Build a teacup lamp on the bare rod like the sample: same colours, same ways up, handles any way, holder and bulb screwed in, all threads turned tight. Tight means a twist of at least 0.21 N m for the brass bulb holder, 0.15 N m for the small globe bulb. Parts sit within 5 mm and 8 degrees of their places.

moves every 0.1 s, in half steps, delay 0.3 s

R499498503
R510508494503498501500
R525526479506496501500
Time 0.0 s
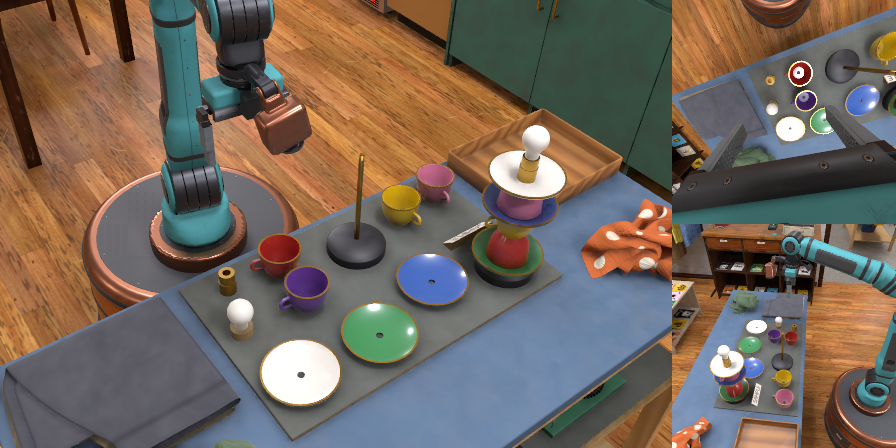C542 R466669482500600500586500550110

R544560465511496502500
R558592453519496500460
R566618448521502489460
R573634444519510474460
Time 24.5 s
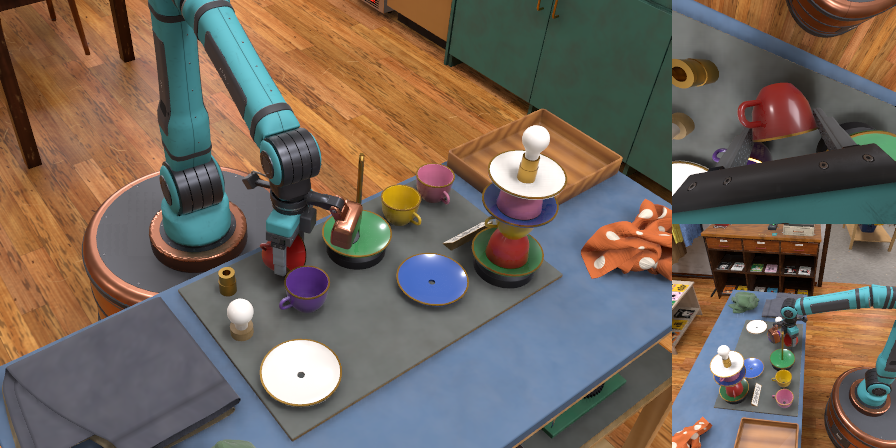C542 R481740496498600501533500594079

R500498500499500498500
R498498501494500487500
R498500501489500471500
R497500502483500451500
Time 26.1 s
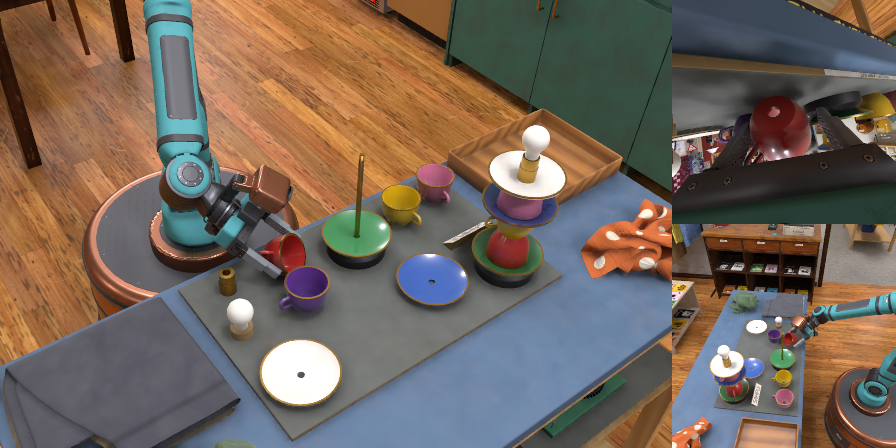C542 R480740496583548471533500594088

R499498503
hold
hold
hold
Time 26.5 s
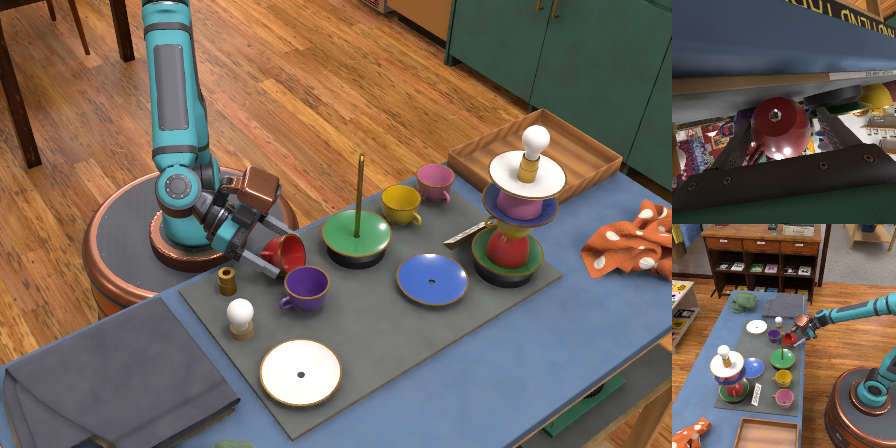C542 R480740496587538469533500594088

R498500497500506500500
R496502493500510500500
hold
R498498497
hold
R500498500
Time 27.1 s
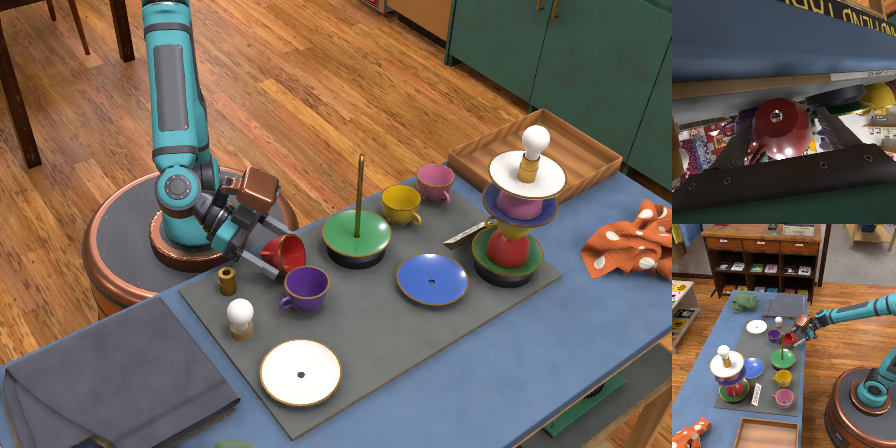C542 R480740496587537467536500593088

R499498503500500500460
R499498503500500500460
R499498503500500500460
R500498500500500500490
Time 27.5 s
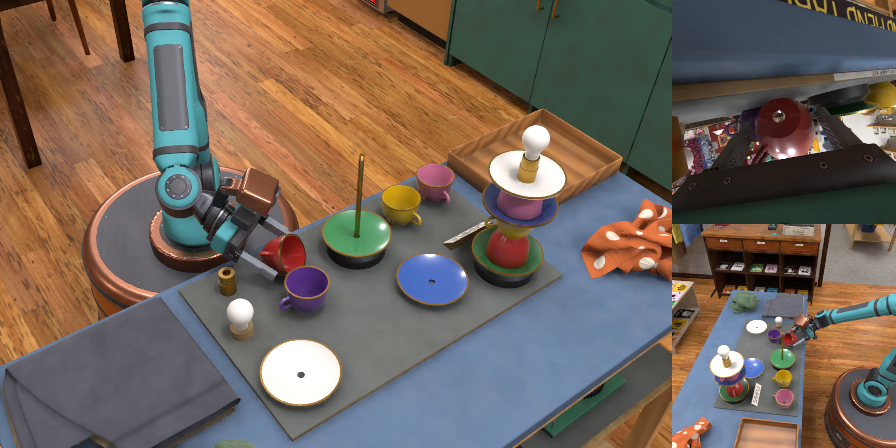C542 R479741495586537465537500593088

R500494500500500500490
R500472500500500500490
R501448502
R499434503
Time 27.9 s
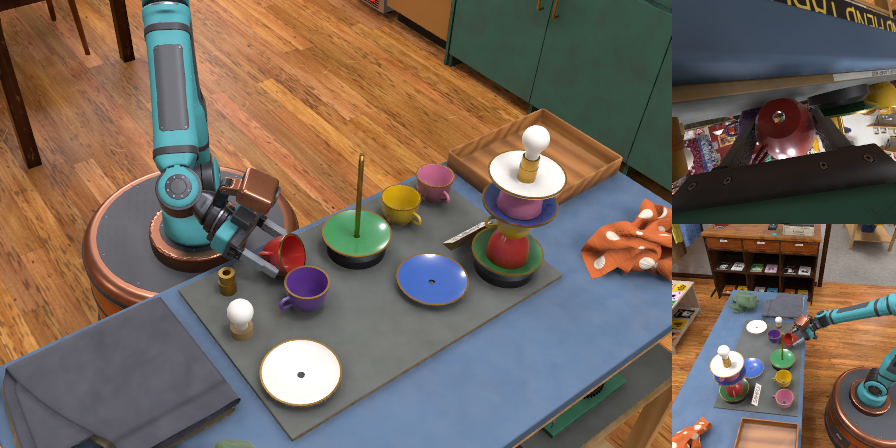C542 R479741495586537465537500593073

R499438503
R499456503
hold
hold
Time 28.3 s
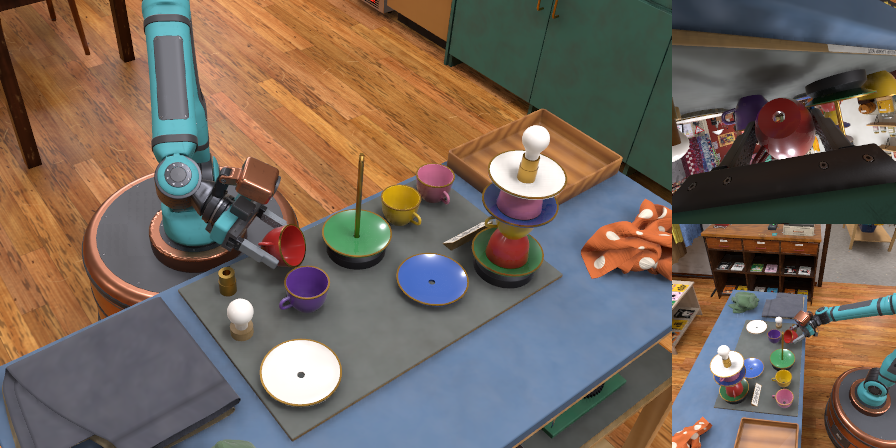C542 R480733495586538465537500593073

hold
hold
R497488514489494509500
R495480529481486519500
R493464549469476534500
